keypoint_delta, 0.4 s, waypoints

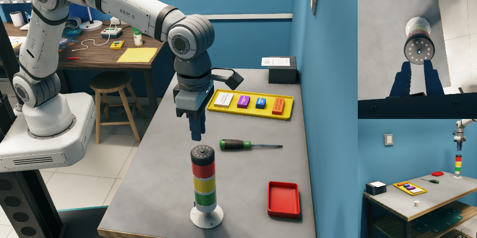R 1 469 624, 0 100 -1, -37 -1 -93, 18. Camera 748, -5 57 82, 100 9 0

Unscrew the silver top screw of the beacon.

R506543494500499499500499499
